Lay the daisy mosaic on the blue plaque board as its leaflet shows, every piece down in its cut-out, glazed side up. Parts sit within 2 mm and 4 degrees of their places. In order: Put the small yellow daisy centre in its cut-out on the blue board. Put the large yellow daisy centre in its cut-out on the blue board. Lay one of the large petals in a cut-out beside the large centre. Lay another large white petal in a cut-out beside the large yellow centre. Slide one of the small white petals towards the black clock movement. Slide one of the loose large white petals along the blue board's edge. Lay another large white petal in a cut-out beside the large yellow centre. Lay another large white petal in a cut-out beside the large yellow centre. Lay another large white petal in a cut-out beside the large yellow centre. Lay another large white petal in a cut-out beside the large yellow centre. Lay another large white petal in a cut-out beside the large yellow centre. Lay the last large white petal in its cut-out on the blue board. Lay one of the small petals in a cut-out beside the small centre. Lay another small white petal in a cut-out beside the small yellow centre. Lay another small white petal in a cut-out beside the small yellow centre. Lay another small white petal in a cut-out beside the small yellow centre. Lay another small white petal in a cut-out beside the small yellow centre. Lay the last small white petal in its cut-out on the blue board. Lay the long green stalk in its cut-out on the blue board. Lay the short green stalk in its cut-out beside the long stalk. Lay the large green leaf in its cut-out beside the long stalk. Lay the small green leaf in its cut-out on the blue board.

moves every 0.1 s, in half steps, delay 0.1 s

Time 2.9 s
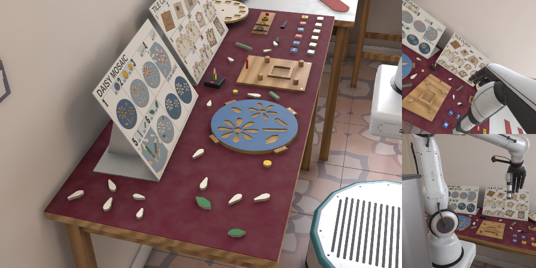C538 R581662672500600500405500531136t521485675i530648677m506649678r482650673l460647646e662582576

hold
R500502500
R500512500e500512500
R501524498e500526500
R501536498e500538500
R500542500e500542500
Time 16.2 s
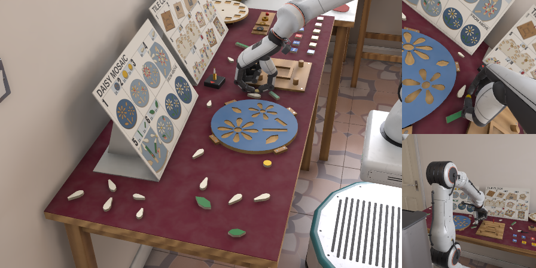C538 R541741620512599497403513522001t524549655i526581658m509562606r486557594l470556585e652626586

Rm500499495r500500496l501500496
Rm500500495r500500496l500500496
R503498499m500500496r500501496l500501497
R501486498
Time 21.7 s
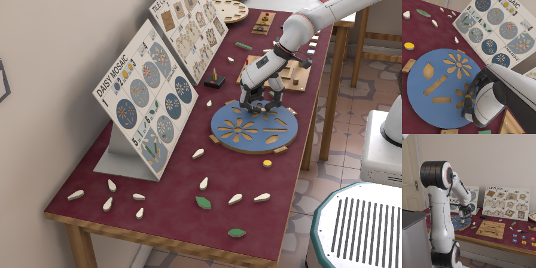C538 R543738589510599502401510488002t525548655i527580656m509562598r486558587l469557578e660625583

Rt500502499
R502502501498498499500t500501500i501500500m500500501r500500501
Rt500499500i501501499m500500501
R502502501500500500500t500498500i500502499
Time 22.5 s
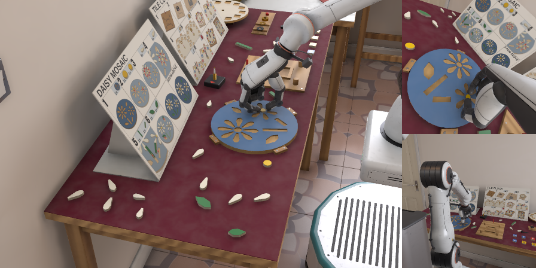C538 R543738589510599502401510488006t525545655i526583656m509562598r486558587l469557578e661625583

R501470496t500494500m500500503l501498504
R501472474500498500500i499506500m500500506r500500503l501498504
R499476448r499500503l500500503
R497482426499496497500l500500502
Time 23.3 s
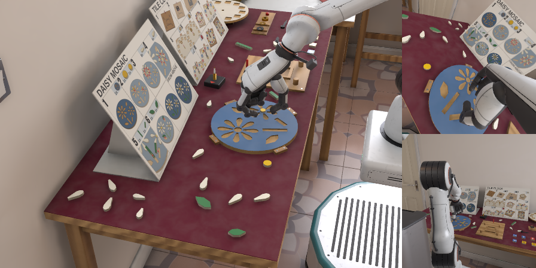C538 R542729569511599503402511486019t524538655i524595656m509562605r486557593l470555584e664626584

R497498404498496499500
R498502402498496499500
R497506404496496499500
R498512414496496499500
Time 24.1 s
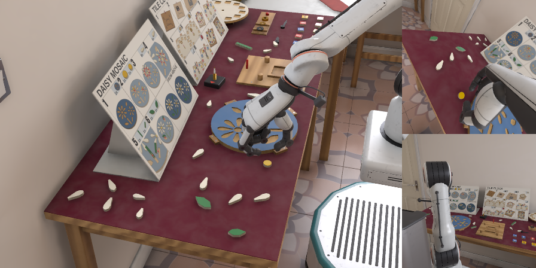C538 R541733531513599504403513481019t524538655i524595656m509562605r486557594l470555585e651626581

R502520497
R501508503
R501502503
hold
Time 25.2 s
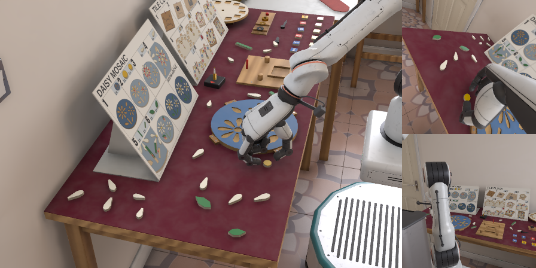C538 R541738529512599503403513481019t524538655i524595656m509562605r486557594l470555585e648626579

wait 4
R503506502t500505500i500495500
R503512502
R502512501
R502508501t500502500i501495500
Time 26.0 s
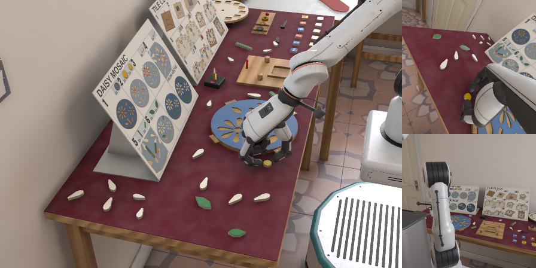C538 R541740529513599503403513481013t525543655i525591656m509562605r486557594l470555585e648626579

R502504501
Rt500501500i501495500
Rt500503500i500495500
Rt500503500i500495500
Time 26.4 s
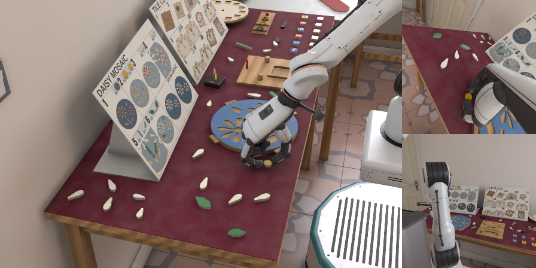C538 R541741529513599503403513481008t525544655i526586656m509562605r486557594l470555585e648626579

Rt500504500i500495500
Rt500499500i500499500
Rt500502499i500498499m500500498r500501498l501501498
R502498501m500499495r500500496l501501496
R501488503t500504499i500497499r500500496
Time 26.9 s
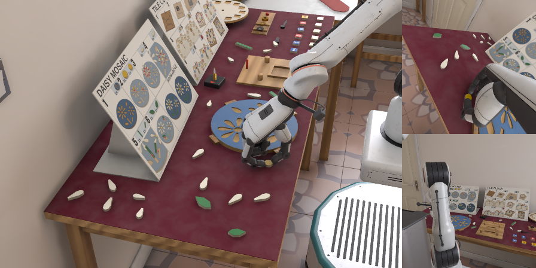C538 R541741529512599503403513481006t524545655i525583657m509562605r486557594l470555584e648626579

R499474504m500500495r500500496l500500496
R491460520m500500496r500501497l500501497
R483454539499500502500m500501497r500501497
R469460564499500504500
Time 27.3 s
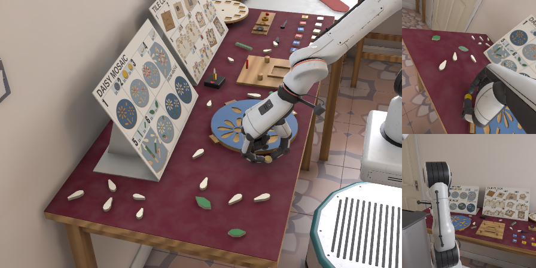C538 R540736530512599503403513481005t524546655i525583657m509562599r486557588l470556579e649626580

R463476581499502504500
R459490590499502504500
R457496592500502507500
R459502586500502507500
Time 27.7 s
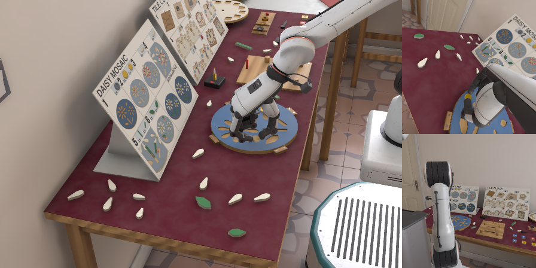C538 R532730546509600501402510481006t524546655i525583657m509562597r486558587l470557578e651626582

R465506578500502507500
R472512563
R479516549
R488518528501502503500
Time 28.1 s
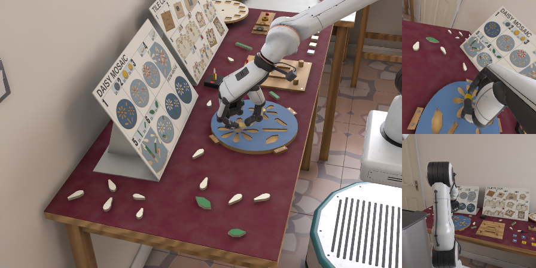C538 R524732562506600500402505482006t524546655i525583657m509562597r486558587l470557578e647626583

R498516511
R501510503
R502502501502500501500
hold
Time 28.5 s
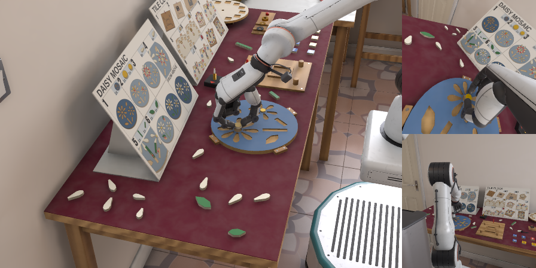C538 R522735566505600500402505483006t524546655i525583657m509562597r486558587l470557578e644626583

R503498499
hold
hold
hold
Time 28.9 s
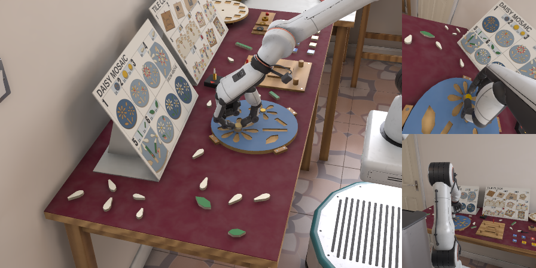C538 R522735566504600501402504483006t524546655i525583657m509562597r486558587l470557578e645626583

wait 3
R500502500502508497500
R500506500506514494500
R500508500505510496500
R502506501
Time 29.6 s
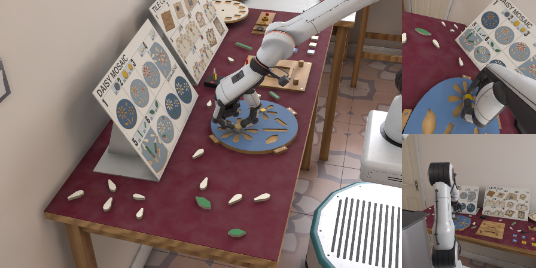C538 R522736566507600503401507489006t524546655i525583657m509562597r486558587l470557578e644626583

R502504501
R502502501
hold
R503500502
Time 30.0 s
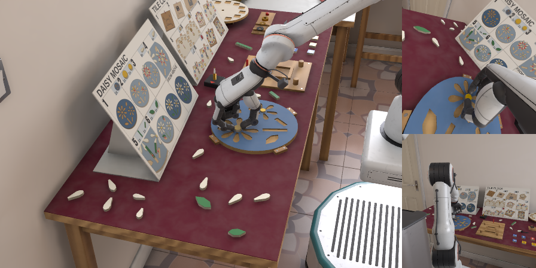C538 R522738566507600503401508490006t524546655i525583657m509562597r486558587l470557578e643627582

R503502502
hold
R502500501
R502500501
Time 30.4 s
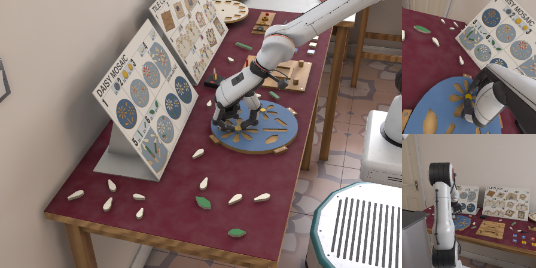C538 R522738566507600503401507490006t524546655i525583657m509562597r486558587l470557578e643627582

hold
hold
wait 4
R502498501
R503498499500498500500
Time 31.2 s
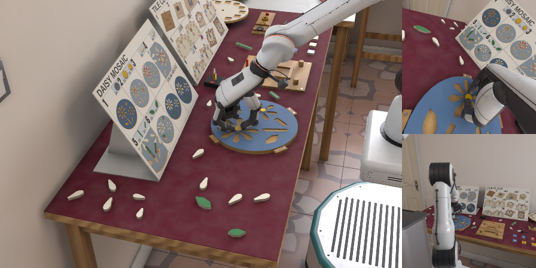C538 R522738566507600503401507490006t524546655i525583657m509562597r486558587l470557578e643627582

R501498498500496500500
R501498498500496500500
hold
hold
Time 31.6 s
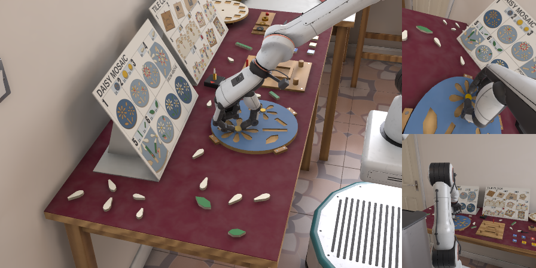C538 R522738565507600504401508487006t524546655i525583657m509562597r486558587l470557578e642627582

R502500501
hold
hold
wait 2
R502500501500498500500t500501499i500498499
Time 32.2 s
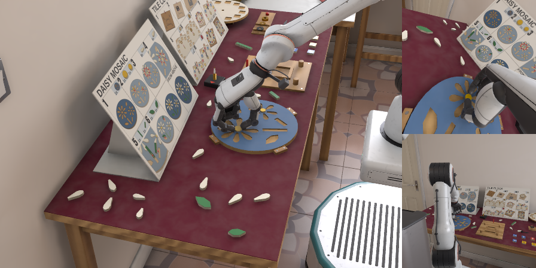C538 R522738566507600503401508487006t524546655i525583657m509562597r486558587l470557578e642627582

Rt500499500i500499500
Ri500501500
R502496501t500498500i500502500
R503486502t500497500i499504500
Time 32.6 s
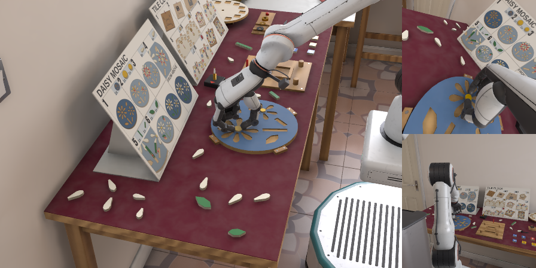C538 R522738566507600503401508487006t524545655i525583657m509562597r486558587l470557578e642627582

R502476501t500496500i499505500m500500501r500500501l500500501
R500470500499502502500t500494500i499509500m500500503r500500503l500500502
R498470496t500497500i499507500
R490472476500508500500m499500503r500500503l500500502
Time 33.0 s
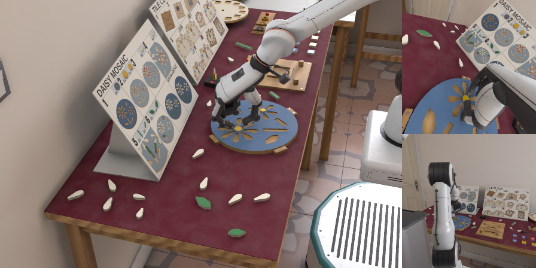C538 R522733565507600503401507487015t524540655i524591657m509562599r486558589l469557580e644626583

R477474451501516498500t500501500m499499505r500500503l500500502
R469484428499522497500t500501499r500500503l500500502
R463492415499526497500m500500503r500500503
R462496409499526497500m500501502r500499502l501499501
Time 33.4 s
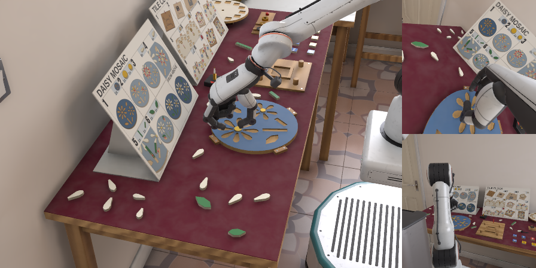C538 R517729554509600502400509500016t524540655i524594657m509561604r486558592l469557582e641627580

R459498410498526499500l501499501
R459498410498528499500m500500501l501499501
R461498411498528499500l500499501
R461500411498526499500
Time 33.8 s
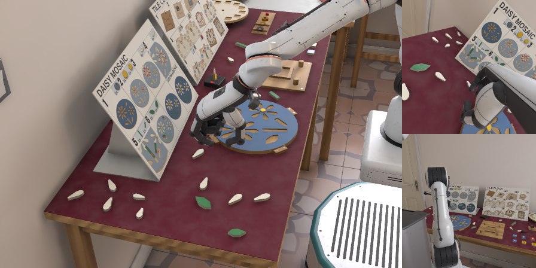C538 R508729533511599499403511521016t524540654i524594657m509562605r486557594l470556584e628631572

R463502412498526499500l500500501
R467510420497524501500
R470518429497522501500
R479528449497516501500
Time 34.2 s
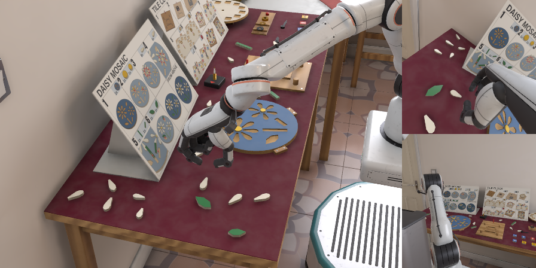C538 R500731515512599496409512540016t524540654i524594657m509562605r486557594l469556584e615640560

R487532469499508502500
R496528485499504502500
R499520494
hold
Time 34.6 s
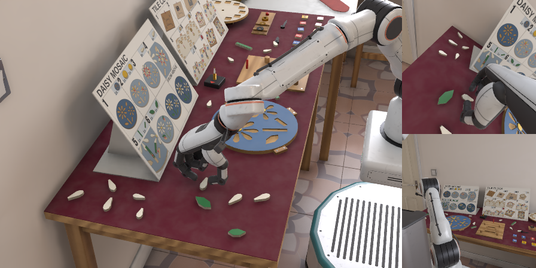C538 R497737508511599495412513546016t524540654i524594657m509562605r486557594l469556585e608647554

hold
hold
hold
hold
R503506502t501505500i501494499
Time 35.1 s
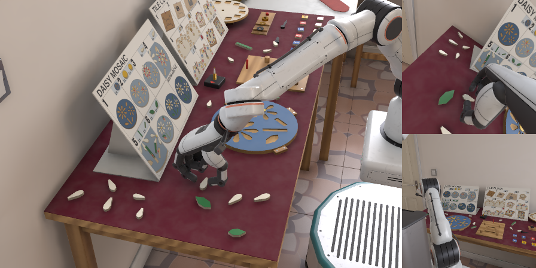C538 R497738508511599495412512546016t524540654i524594657m509562605r486557594l469556585e608647554

R503512502
R502512501t500504500
R502508501t500502500i501495500
hold
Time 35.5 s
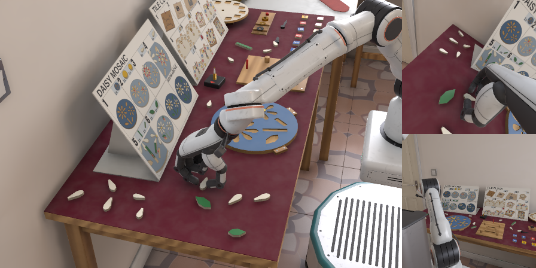C538 R497740508511599495412512546009t525545654i525588656m509561605r486557594l469556585e608647554

Rt500502500i500495500
Rt500503500i500495500
Rt500503500i500495500
Rt500504500i501495500
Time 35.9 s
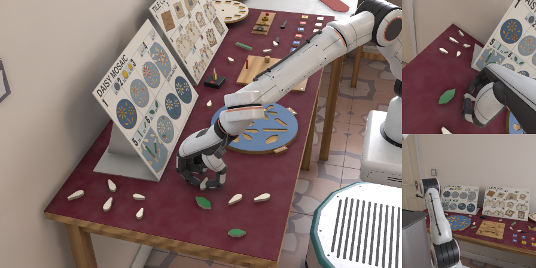C538 R497741508511599494412512546004t525547654i526583657m509561605r486557594l469556585e608647554

Rt500499500i501495500
Rt500501499i500498499m500500499r500500499l501500499
R502496501m500500496r500501496l501500497
R502486501t500505499i500498499m500500495r500500496l501500496
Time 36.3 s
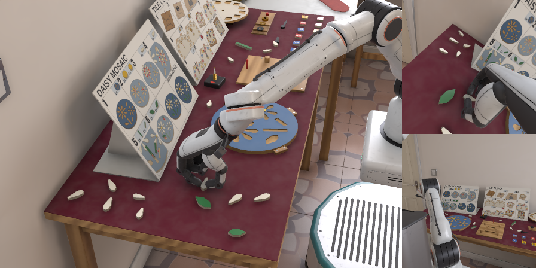C538 R497741508511599494412512546002t524547655i526580657m509561605r486557593l470556584e608647554

R504472505m500500495r500500496
R511458519m500500496r500501496l500501497
R520452538500498500500
R534460561501496503500
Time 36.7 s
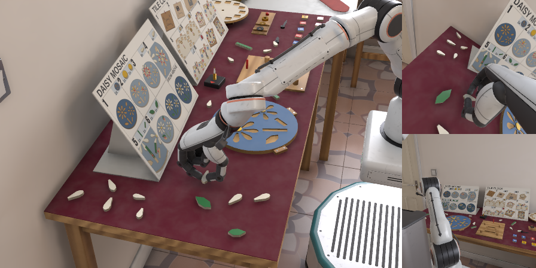C538 R498735511511599495412512546002t524548655i526581657m509562599r486557588l470556580e609645555

R543472579502494504500
R547486587503494502500
R549492588503494502500
R550498591503494502500i500497498m500501499r499501499l500500499
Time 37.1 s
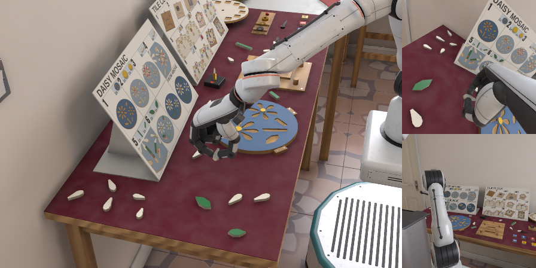C538 R507730528509600496410509542002t524548655i526581658m509562598r486558587l470557579e621635565

R548498590502494504500
R545504583502494504500
R541508576503496502500
R532512560503498502500
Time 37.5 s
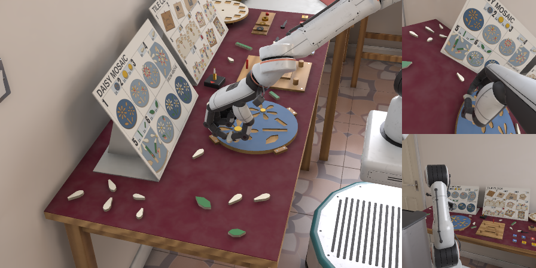C538 R516731547505600497407506537002t524548655i526581657m509563597r486559586l469557578e635629575

R525516546503498502500
R517518526
R507518512
hold
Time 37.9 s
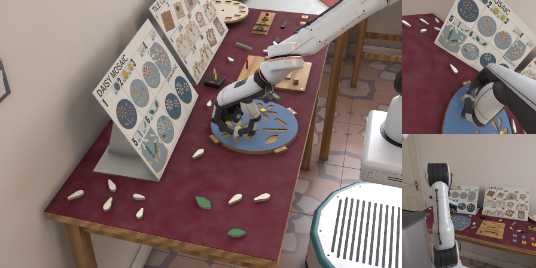C538 R521734555504600499407504536002t524548655i526581657m509563597r486559586l469557578e641627578

R502502501
hold
hold
hold
hold
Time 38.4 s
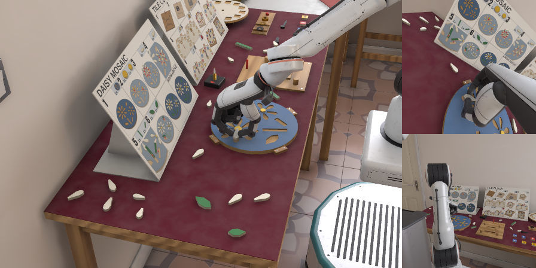C538 R521735555504600499407504536002t524548655i526581657m509563597r486559586l469557578e640627578

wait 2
R501504503493502500500
R501508503490502501500
R502508504493502500500
R502504501
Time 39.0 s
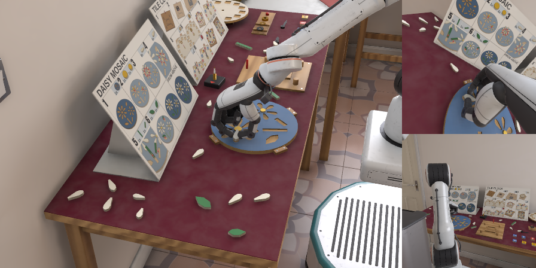C538 R521737555504600495407506537002t524548655i526581657m509563597r486559586l469557578e640627578

R502502501
R502502501
R503502502
R503500502504500498500
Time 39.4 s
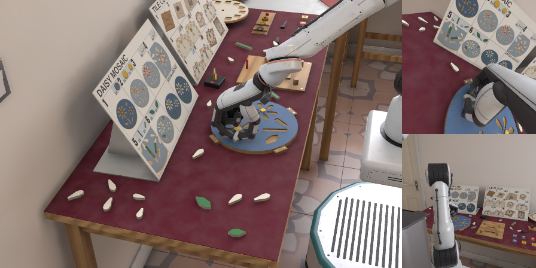C538 R521738555504600494408506538002t524548655i526581657m509563597r486559586l469557578e640627578

R503500502507500497500
R500502500507500497500
hold
R501500498503500499500
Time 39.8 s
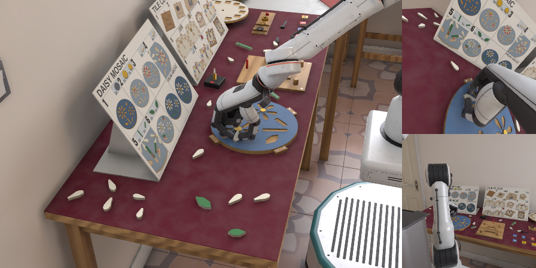C538 R521738555506600498408506538002t524548655i526581657m509563597r486559586l469557578e639628578

hold
hold
hold
R502500501500498500500t501502499i500499500
Rt500501500i500499500
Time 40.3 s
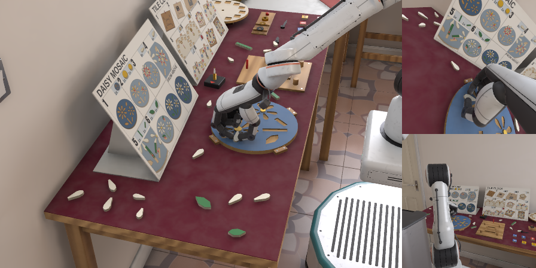C538 R521738555506600499408506538002t524548655i526581657m509563597r486559586l469557578e638628577

R503498502t500499500i500501500
R503496502t500498500i500502500
R501486503500502500500t500497500i500503500
R501476503t500496500i499504500
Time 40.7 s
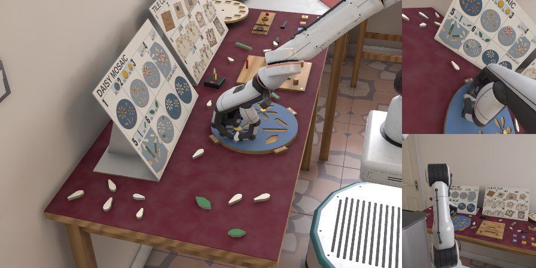C538 R521738555506600499407506537004t524547655i526582657m509563597r486559586l469557578e639628578

R500470500t500493500i499510500m500500503r500500503l500500502
R503470495500502500500t500494499m500499505l501498504
R507470476498512499500t500497499m500498505l501498504
R514474454498522499500m500500505r500500503l501499504
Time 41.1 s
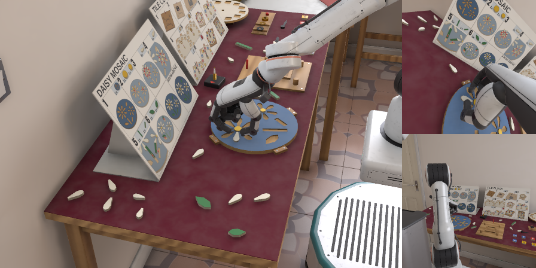C538 R521733555506600499408506538014t524541655i525591657m509562600r486558588l469556580e640627578

R516484436498528499500r500500503
R520494427499534497500
R521498422499536497500m500500501r500499502
R521498422499536497500
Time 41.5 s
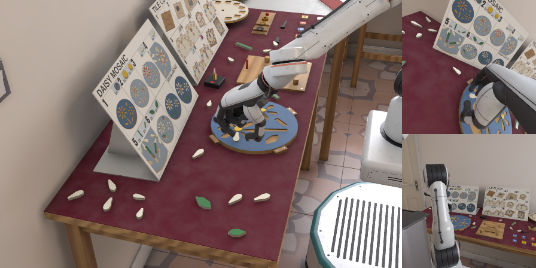C538 R524729542506600497418507557016t524540654i525593657m509562604r486559592l470555584e638628574

R520500424498536496500
R521500422497536498500r500499501
R521502422497536498500
R521500422497534498500
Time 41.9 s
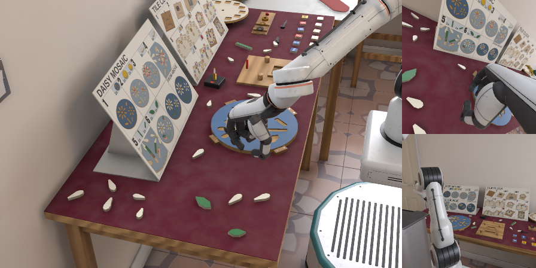C538 R528729525506600494437508577016t524540654i525593657m509562605r486557593l470555584e631632565

R521502422495534497500
R521502425495536497500
R519510429497534498500
R517518435497530498500
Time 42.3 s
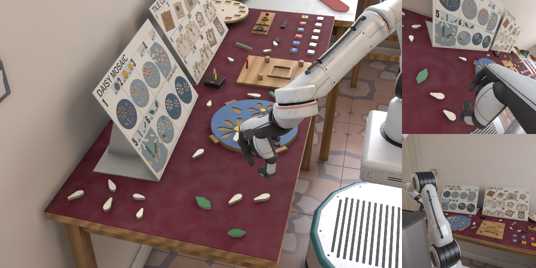C538 R533729508504599490459511591016t524540654i525593657m509562605r486557594l470555584e624638554

R515530450497524498500
R511536466498516499500
R506532484498508499500
R503522495
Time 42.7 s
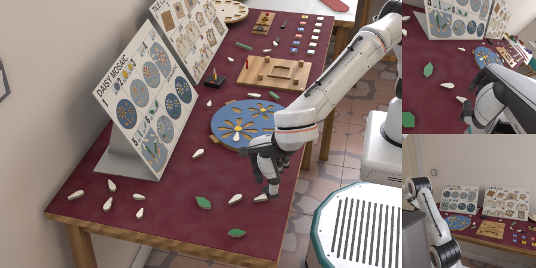C538 R536735497503599489477511597016t524540654i525593657m509562605r486557594l470555584e618645545

R502510501
hold
hold
hold
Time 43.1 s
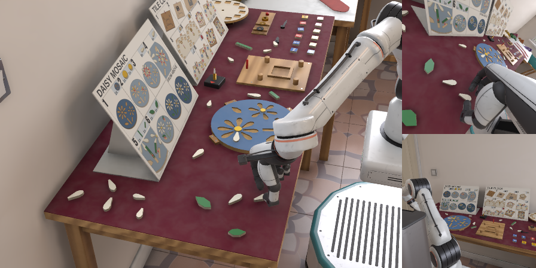C538 R536738496503599488478512597016t524540654i525593657m509562605r486557594l470555584e618646544

hold
R500506500t500505500i500494499
R500512500
R502512501
R502508501t500502500i500495500
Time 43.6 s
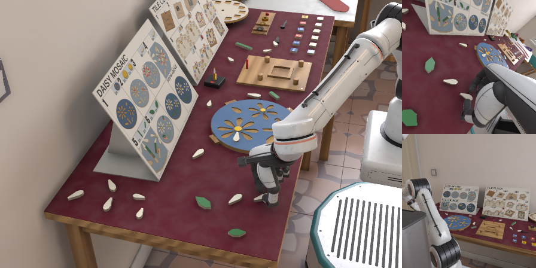C538 R536740496503599488478512597009t524544654i525588656m509562605r486557594l470555584e617646544

Ri500496500
Rt500502500i500495500
Rt500503500i500495500
Rt500504500
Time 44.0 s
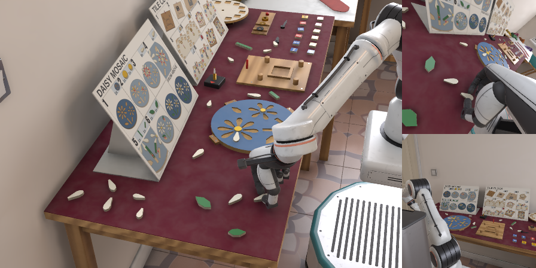C538 R536741496503599488478512597005t524546654i525583657m509562605r486557594l470555584e617646543

Rt500504500i500495500
R502496501t501500500i500499500
R502486501t501501499i501498498m500500498r500501498l501500499
R502470504500502500500m500500496r500500496l501501497
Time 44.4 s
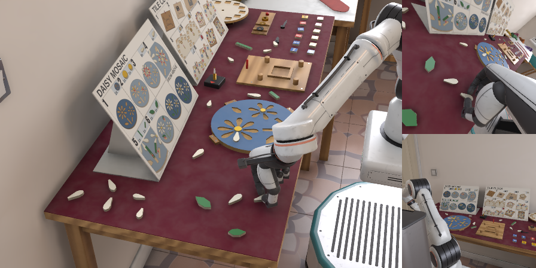C538 R536740496503599488478512597002t524548655i526581657m509562605r486557594l470555584e617646543

R500452517500510500500t500504499i501497499m500500495r500500496l501500496
R498446532500518500500m500500496r500500496l500500496
R498458547502526501500m500500496r500501497l500501497
R497476558503534499500r500501497
